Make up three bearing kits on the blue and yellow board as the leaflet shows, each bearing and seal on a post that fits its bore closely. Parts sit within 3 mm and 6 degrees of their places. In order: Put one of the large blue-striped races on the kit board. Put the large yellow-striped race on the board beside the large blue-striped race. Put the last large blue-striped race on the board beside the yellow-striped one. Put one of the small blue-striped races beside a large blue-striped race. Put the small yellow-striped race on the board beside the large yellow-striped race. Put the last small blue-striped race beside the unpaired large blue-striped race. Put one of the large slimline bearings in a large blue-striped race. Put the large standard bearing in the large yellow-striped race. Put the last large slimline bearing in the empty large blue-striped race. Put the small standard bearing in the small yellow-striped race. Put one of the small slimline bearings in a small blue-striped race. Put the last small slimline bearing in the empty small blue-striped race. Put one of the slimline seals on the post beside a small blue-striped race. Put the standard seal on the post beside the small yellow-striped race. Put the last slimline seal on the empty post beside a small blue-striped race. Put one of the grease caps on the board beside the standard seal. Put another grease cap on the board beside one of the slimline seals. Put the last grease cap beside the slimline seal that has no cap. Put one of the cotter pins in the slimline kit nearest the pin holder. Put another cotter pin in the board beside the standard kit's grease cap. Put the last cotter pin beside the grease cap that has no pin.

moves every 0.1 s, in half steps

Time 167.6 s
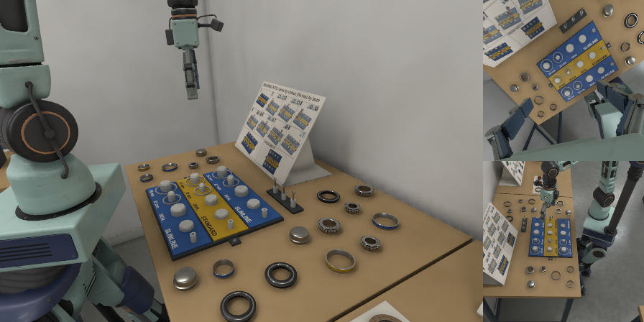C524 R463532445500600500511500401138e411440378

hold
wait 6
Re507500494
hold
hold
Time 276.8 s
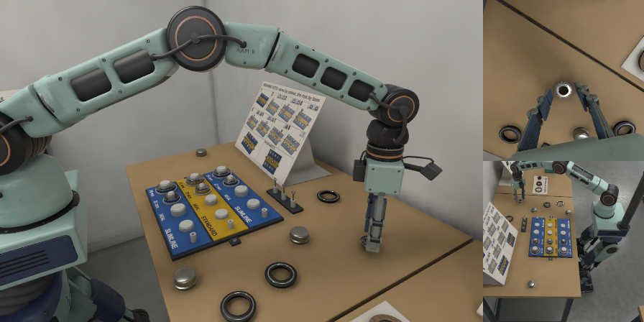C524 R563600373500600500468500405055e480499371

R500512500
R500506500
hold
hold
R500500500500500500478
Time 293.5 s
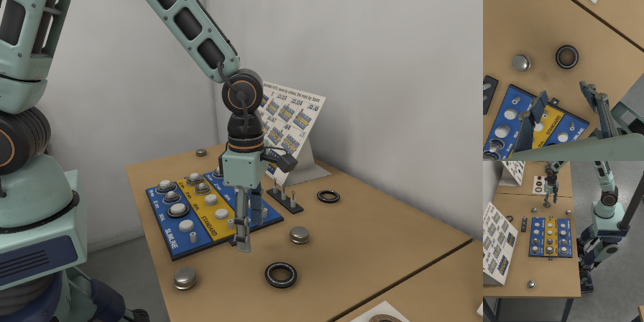C524 R499588365500600501468500405078e442452368

R573524433
R551534455
R527538475
R508526492
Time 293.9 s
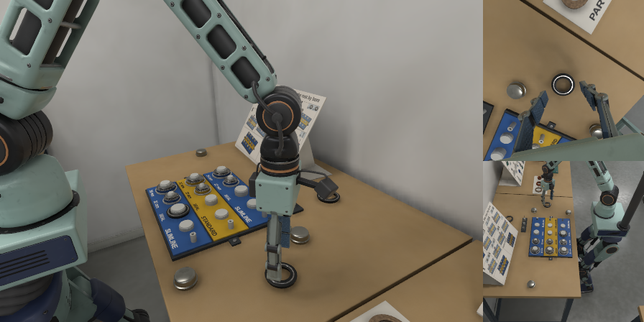C524 R511595354499600501468500405078e453460364

R502512500
R499506502
hold
hold
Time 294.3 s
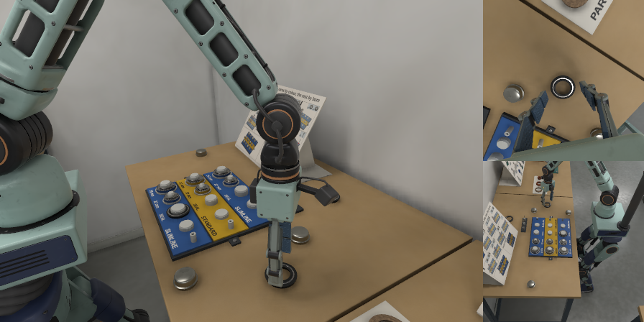C524 R511597354500600500468500405078e454461364

hold
hold
R500512502
R501522504
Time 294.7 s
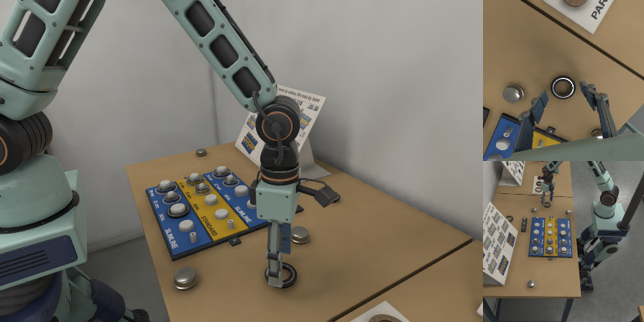C524 R511599354500600500468500405078e455461364

R500528502
R500526500
R500518500
hold
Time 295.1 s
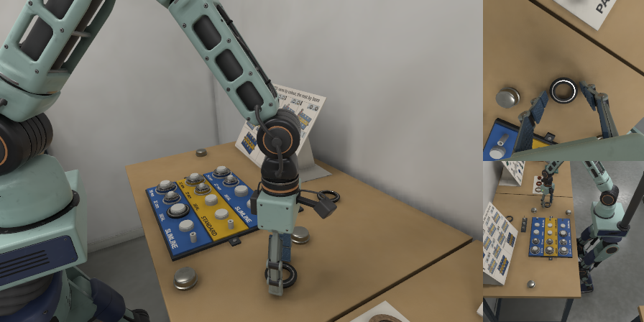C524 R511603355500600500468500405078e458464364

R500502500
R500500500500502500481
hold
hold
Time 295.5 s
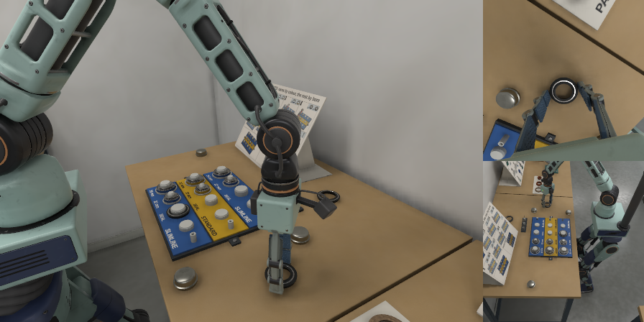C524 R511603355500600500467500406063e458464364

hold
hold
hold
hold
hold
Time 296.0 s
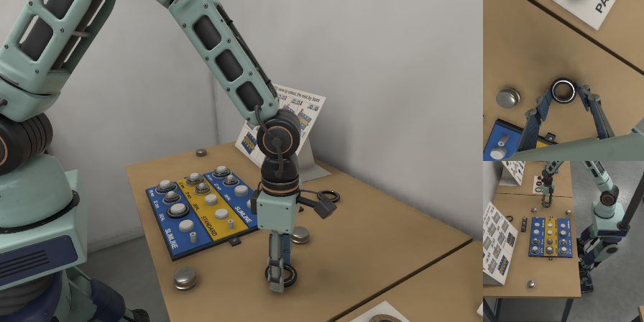C524 R511603355500600500467500406059e458464364

R500478500
R497454505
R486436526
R470432548
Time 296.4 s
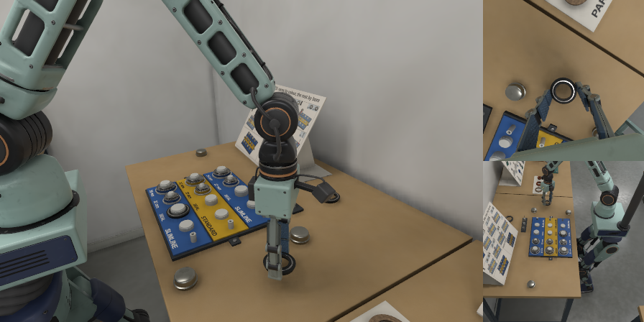C524 R510595357500600500467501406059e452459366

R459446569
R451470579
R449488588
R447496589
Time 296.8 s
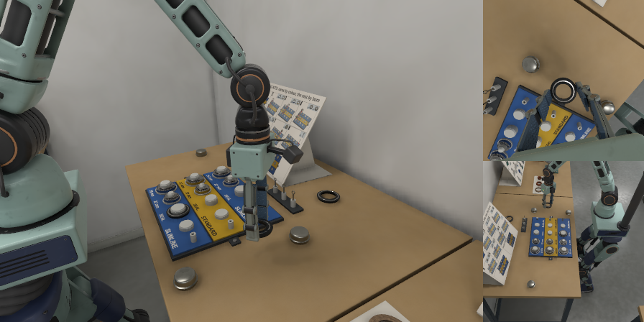C524 R499587374501600500467500406059e440452373

R447500589
R446500591
R448500591
R446500591
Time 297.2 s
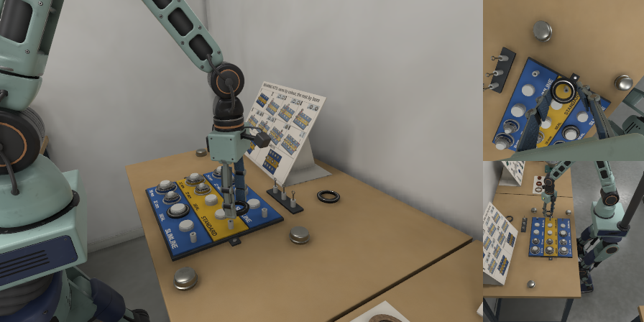C524 R487586394501600500467500406059e433449380

R447500589
R447502589
R447510587
R450516582
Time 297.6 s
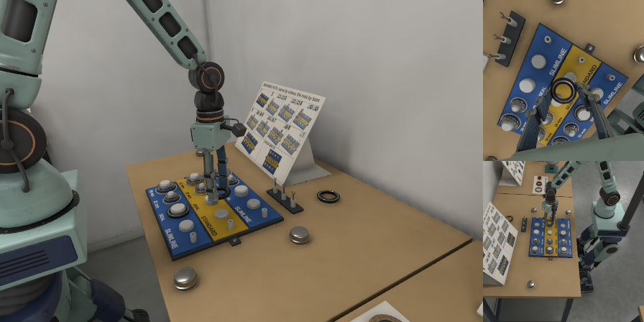C524 R475587413500600500467500406059e427449387

R464524558
R481528533
R493520514
R499510504
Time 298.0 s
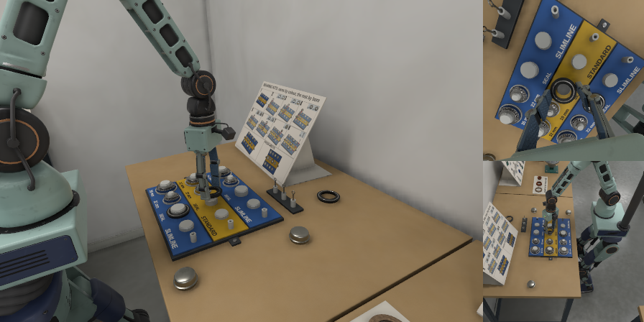C524 R470592422500600500467500406059e428451393

R500506500
hold
hold
hold
hold
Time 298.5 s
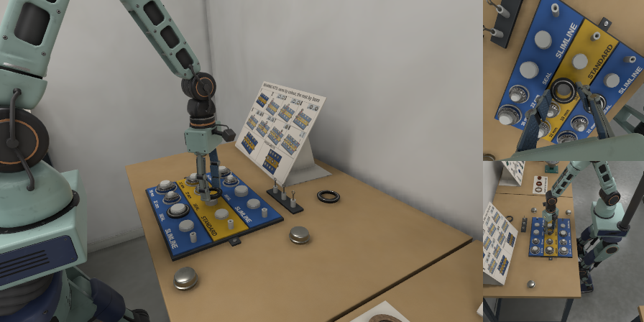C524 R470593422500600500467500406059e428452393

R498504499
R496508499
R496514501
R498518500
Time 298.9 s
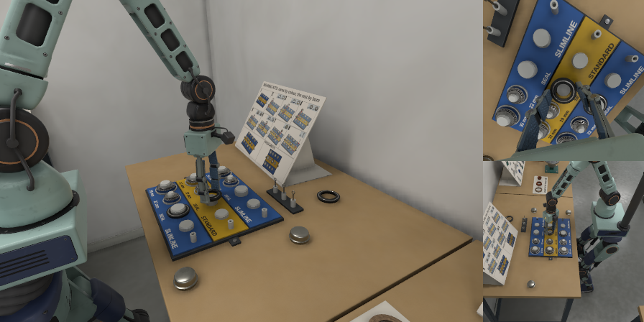C524 R470595422500600500467500406059e429452394

R498520500e515510505
R500520500
R500516500
R500510500
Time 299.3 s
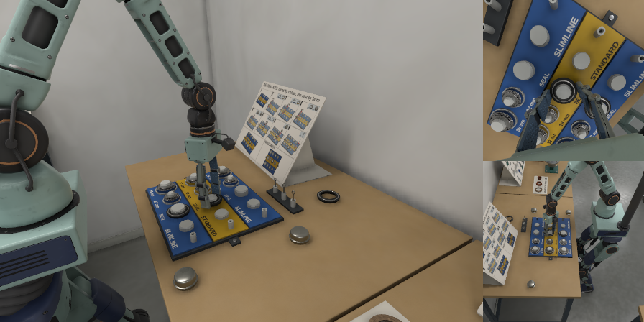C524 R469599422500600500467500406061e432454395

hold
hold
hold
R500500500500500500510
hold
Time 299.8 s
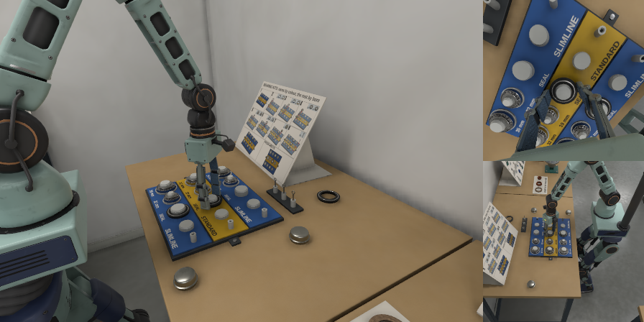C524 R469600422500600500467500406062e432455395

hold
hold
R500496500
R504476499
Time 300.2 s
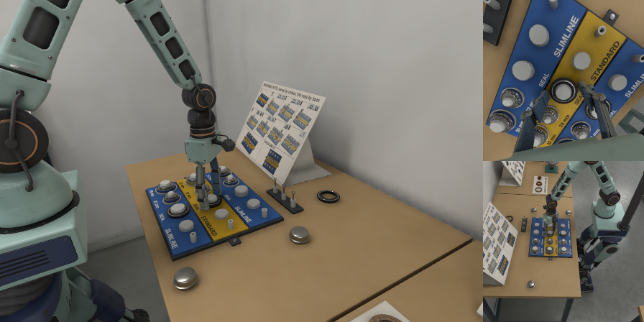C524 R469599422500600500467500406072e432455395

R512456499
R544450502
R579456502500500500505
R601472503
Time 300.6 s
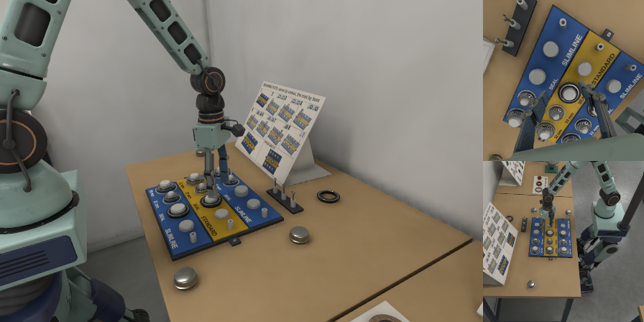C524 R479589422500600500467500406072e431452391

R605488502
R609498501
R608500497
R612500494
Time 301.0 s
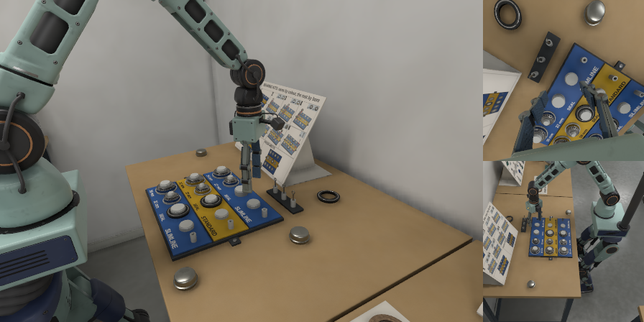C524 R502588422499600500467500405077e444460393

R612500494500500498500
R610502494
R608502495
R608502497
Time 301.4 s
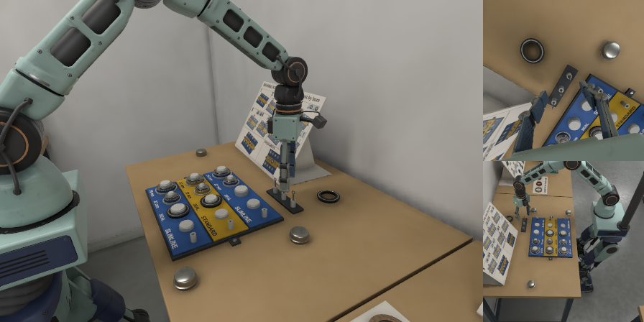C524 R527588421499600500467499406077e457472394

R610504503
R604514514
R598524522
R569534523
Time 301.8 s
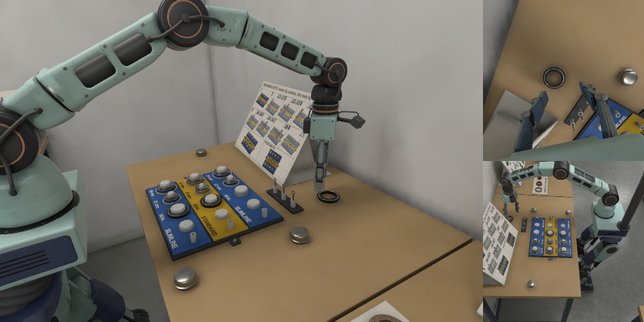C524 R549591424499600500467499406077e472494395

R536538514
R514526509
R505514505
R500506502
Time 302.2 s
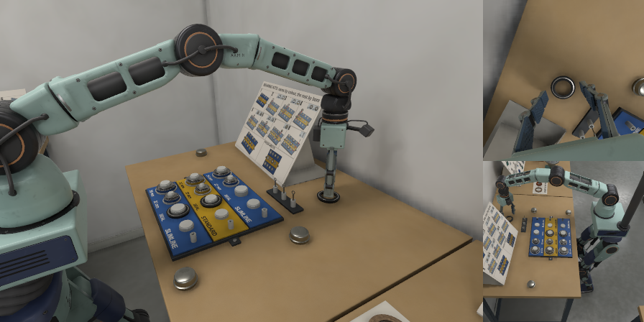C524 R554597425500600500467500406077e475504396

hold
hold
R500500502
hold
hold
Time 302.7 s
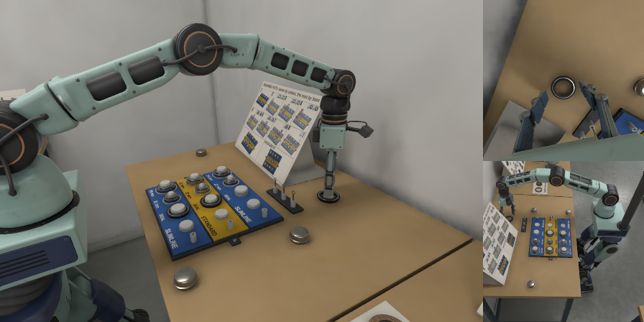C524 R554597426500600500467500406077e475503396

hold
R500510500
R500522502
R500528502
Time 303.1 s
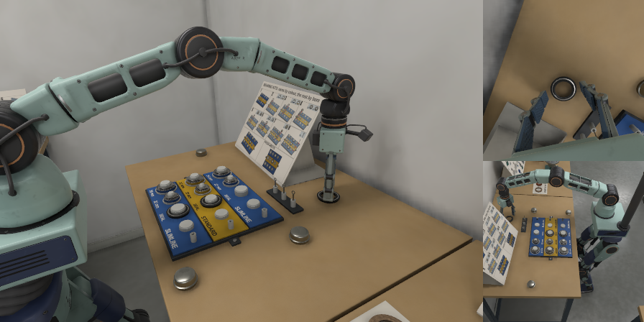C524 R554600426500600500467500406077e475505396

R500524502
R500516500
R500508500
hold
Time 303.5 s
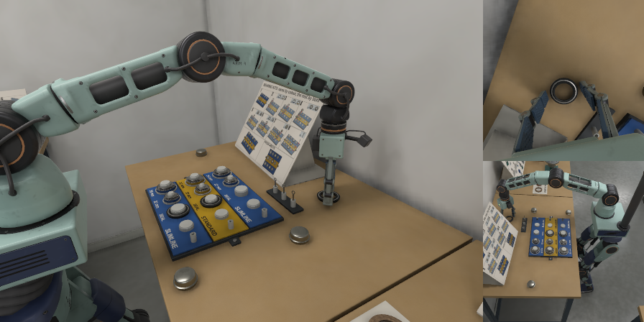C524 R554603426500600500467500406077e476507396

R500500500500498500482
hold
hold
hold
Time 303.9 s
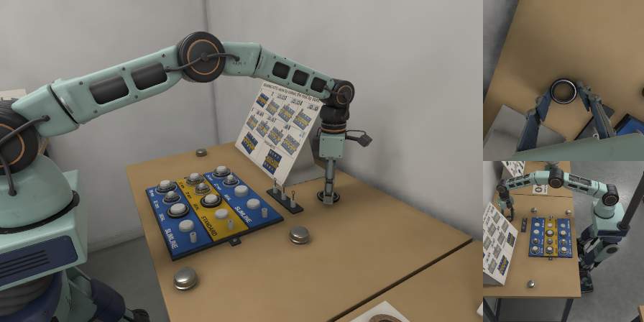C524 R554603426500600500468500405060e476507396

hold
hold
R498480499
R493456497
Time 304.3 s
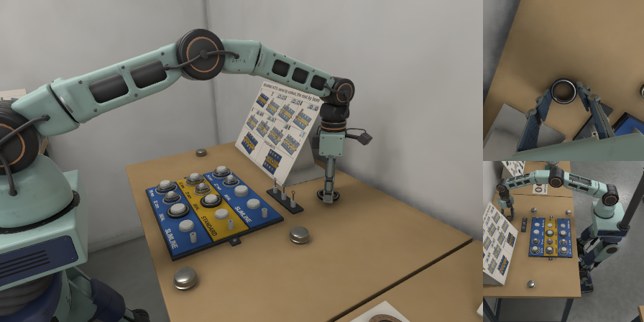C524 R554600426500600500468500405059e476505396

R473436492
R447434486
R424444481
R409464480
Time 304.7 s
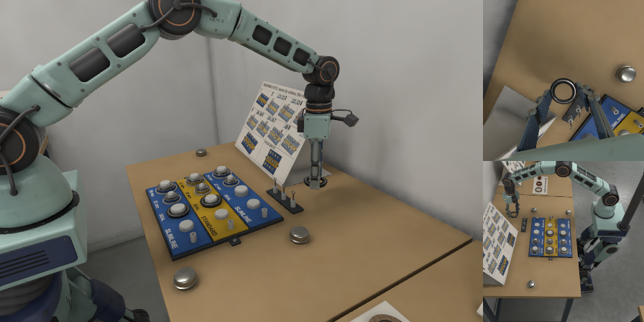C524 R541588423501600500468501405059e467485395

R403484488
R398494495
R398498504
R398500512
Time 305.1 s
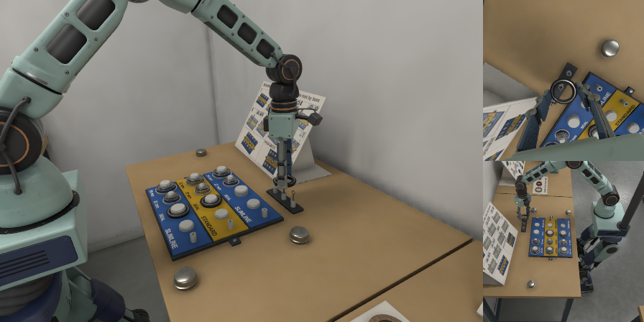C524 R519586422501600500468501405059e453468394

R398502522
R404504527
R407508534
R417514538
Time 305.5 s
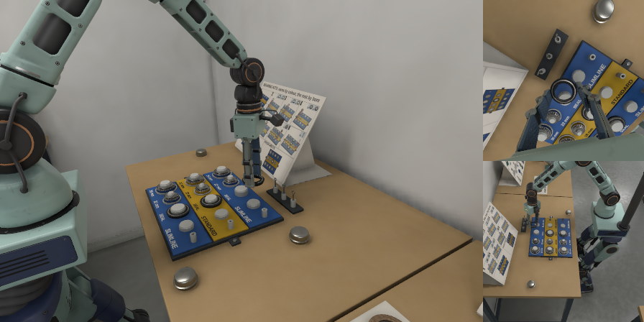C524 R498588429501600500468500405059e442460396

R439524531
R467528518
R487522507
R497512503
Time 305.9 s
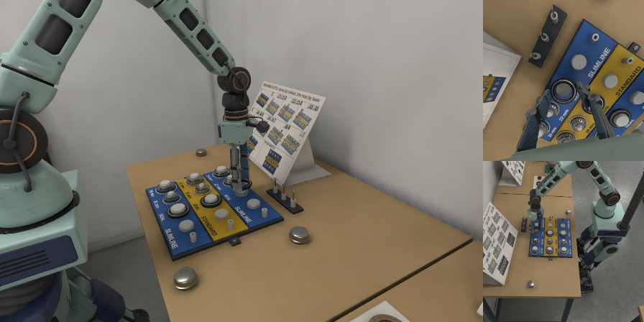C524 R492593432500600500468500405059e439460399

R500504500
R500502500
hold
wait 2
R500504502
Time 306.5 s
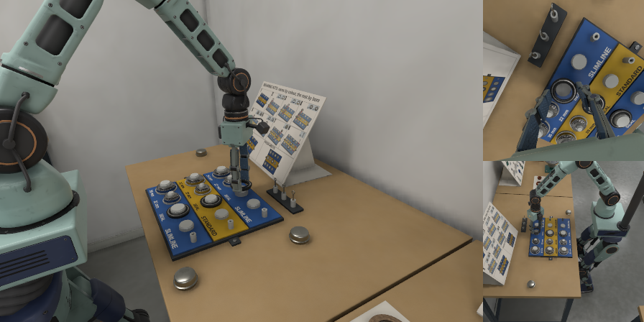C524 R491593432500600500468500405059e440461399

R499508502
R499514502
R498518500
R500520500
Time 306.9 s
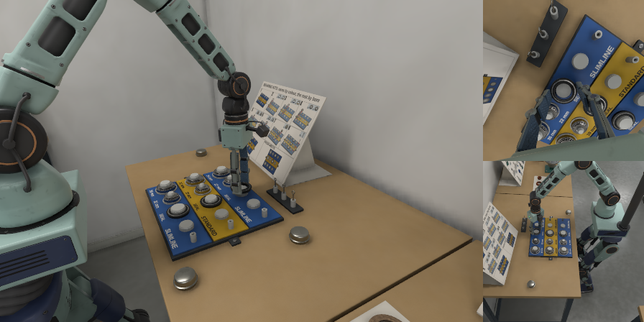C524 R491596433500600500468500405059e441462400

R500520500
R500516500
R500510500
R500504500
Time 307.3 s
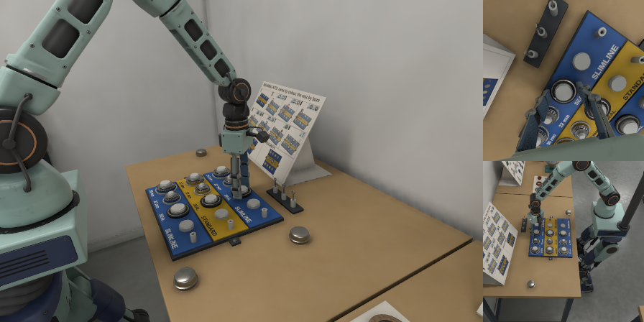C524 R491599433500600500468500405061e442464401

hold
hold
R500504500500500500511
hold
hold
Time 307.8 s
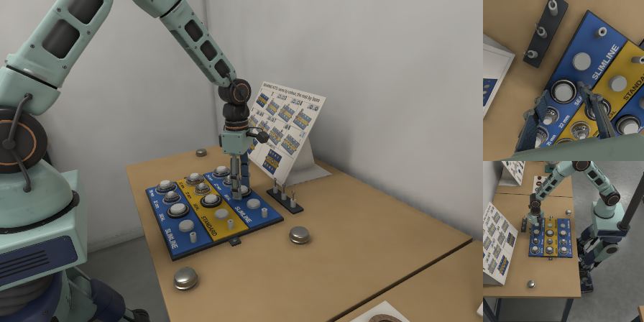C524 R491600433500600500468500405065e443464402

hold
R498486500
R499464504
R490450525
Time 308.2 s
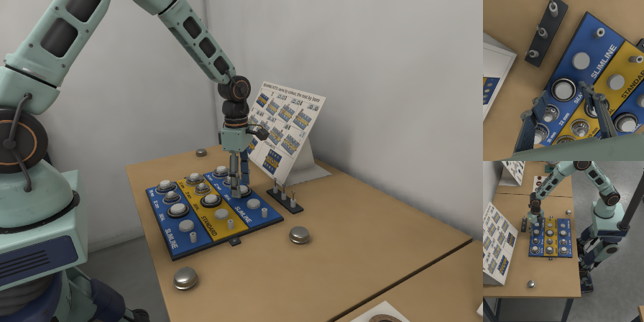C524 R491596433500600500468500405072e441462400

R475450557
R460464583500500500490
R455480597
R454492599
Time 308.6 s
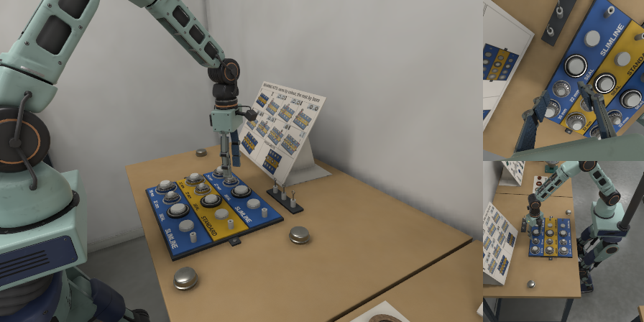C524 R483588449500600500468500405063e434461405

R453498597
R452500602
R454502599
R454502599
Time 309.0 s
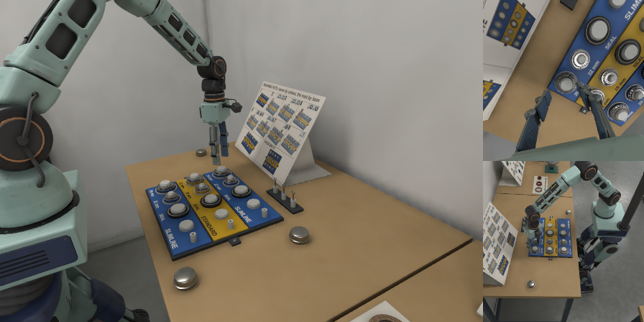C524 R473588471500600499468500405062e429466416

R452500602
R454500599
R454500599
R452502602
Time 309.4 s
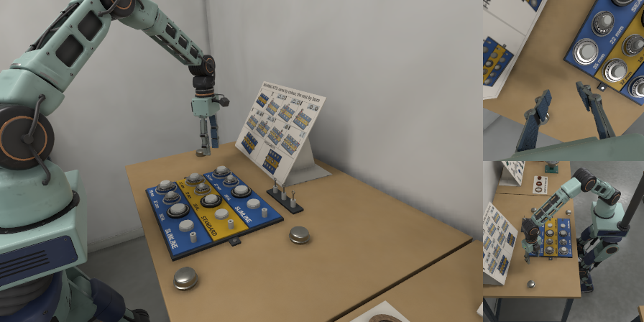C524 R463588493500600499468499405062e425475427

R452502600
R453506597
R455512597
R462522583
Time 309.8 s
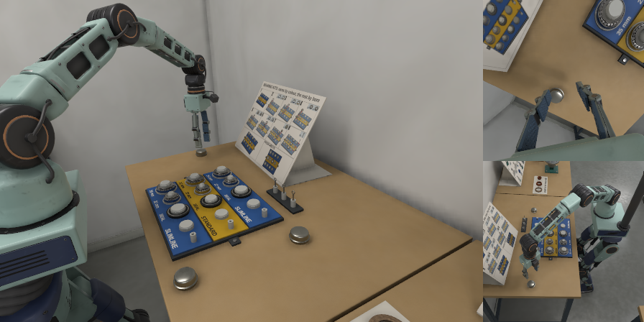C524 R452589515500600499468499405062e421491438

R476532555
R488528526
R496518509
R500508502
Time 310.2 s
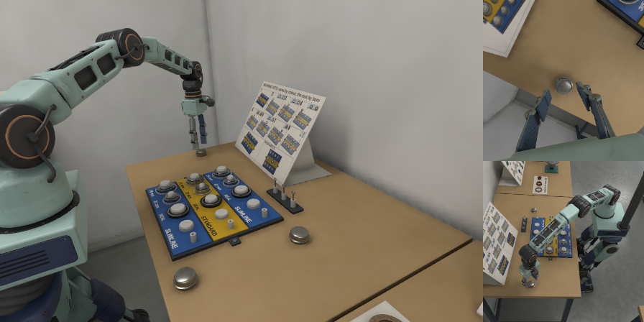C524 R449595522500600499468499405062e420501443

hold
hold
hold
hold
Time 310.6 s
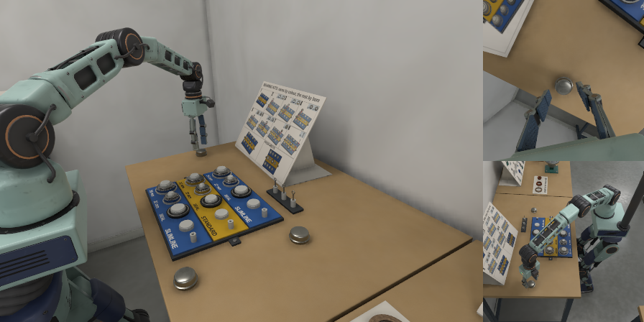C524 R449595522500600500468500405062e420501443

hold
R502510500
R503520497
R503524497
R502522500
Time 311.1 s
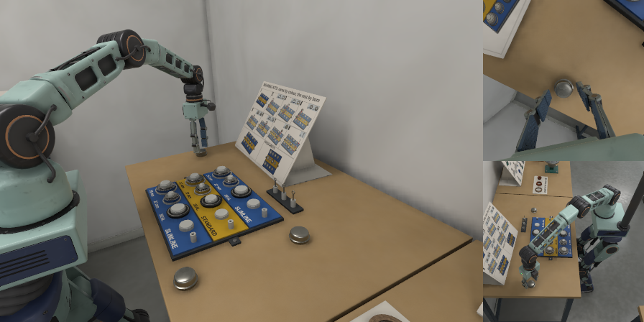C524 R449598522500600500468500405062e421502443

R500516500
hold
hold
R500500500500500500474
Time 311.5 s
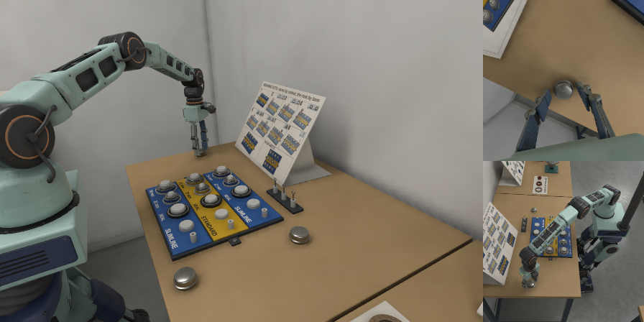C524 R449600522500600500468500405062e421503444

hold
hold
hold
hold
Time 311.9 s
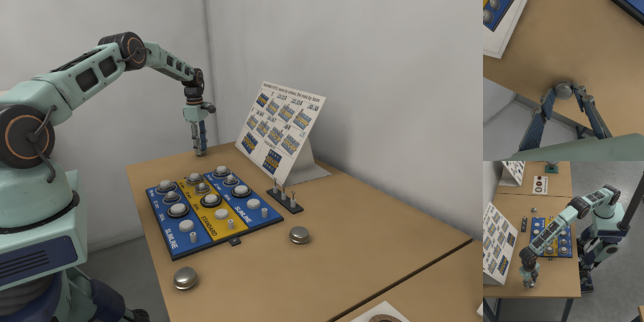C524 R449600522500600500468500405043e421503444

hold
hold
hold
R500482500500502500490
R501458494
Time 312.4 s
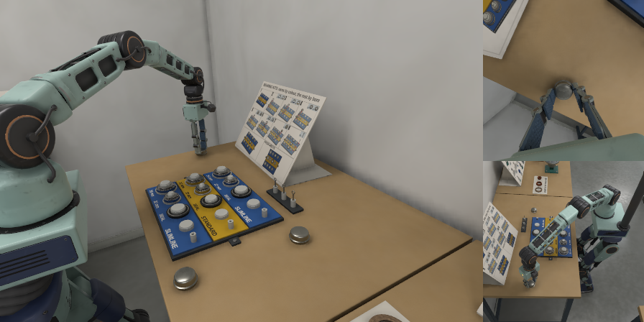C524 R449599522500600500468500405043e421502443

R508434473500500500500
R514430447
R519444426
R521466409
